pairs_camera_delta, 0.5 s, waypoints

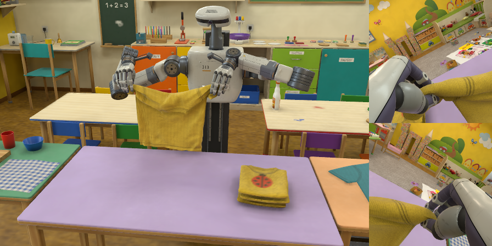R -242 -151 1600, 11 99 -12, -12 -11 -99, 0, tips 17 38 124, 23 53 126, 2 48 125, -12 47 122, -28 49 109. L 124 -137 1553, -35 94 -5, 19 12 97, 0, tips 14 -39 125, 20 -51 126, 5 -50 126, -12 -46 122, -28 -49 110. Camera 752, -1 -93 -37

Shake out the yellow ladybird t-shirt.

R: position x=+0 y=+35 z=+16 rotation rx=+0.3 ry=+0.0 rz=+0.1 thumb thumb_x=+2 thumb_y=+30 thumb_z=-14 index index_x=-4 index_y=-18 index_z=-8 middle middle_x=+3 middle_y=-8 middle_z=-4 little little_x=+0 little_y=+1 little_z=+1 | L: position x=+0 y=+17 z=+12 rotation rx=+1.0 ry=+0.1 rz=-0.5 thumb thumb_x=+5 thumb_y=-32 thumb_z=-15 index index_x=-1 index_y=+19 index_z=-9 middle middle_x=+0 middle_y=+11 middle_z=-6 ring ring_x=+0 ring_y=+0 ring_z=+0 little little_x=+0 little_y=-1 little_z=+0
